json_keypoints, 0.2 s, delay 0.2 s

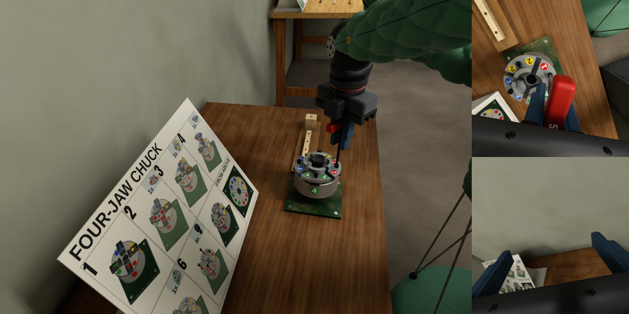R 552 -456 1307, 94 16 -30, 4 -93 -37, 110. L 530 -36 995, -1 0 -100, -62 78 0, 15. Camera 711 543 1416, 6 -79 -61, -100 -2 -8
{"right": {"points": [439.2, -475.4, 1342.8, 549.4, -395.7, 1331.3, 555.0, -516.4, 1283.4]}, "left": {"points": [531.0, -35.6, 1114.8, 519.4, -22.3, 994.8, 541.1, -49.5, 994.7]}}

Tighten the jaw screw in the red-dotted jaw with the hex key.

{"right": {"points": [438.7, -475.4, 1343.0, 548.9, -395.7, 1331.6, 554.6, -516.5, 1283.8]}, "left": {"points": [530.4, -36.1, 1114.6, 533.2, -26.8, 994.6, 527.0, -46.1, 994.6]}}
